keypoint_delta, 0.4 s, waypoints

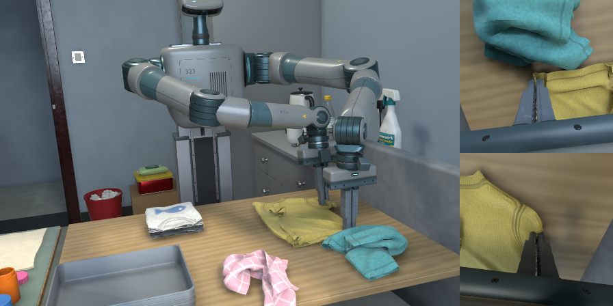R 268 461 1260, 5 98 -19, 96 0 27, 4. L 288 460 1042, 1 100 0, -96 1 -28, 3. Base. Camera 478, -1 23 97, 100 5 0

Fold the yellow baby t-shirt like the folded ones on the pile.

R492491497512501504503500501 L494496498504500501513498503 B500500500
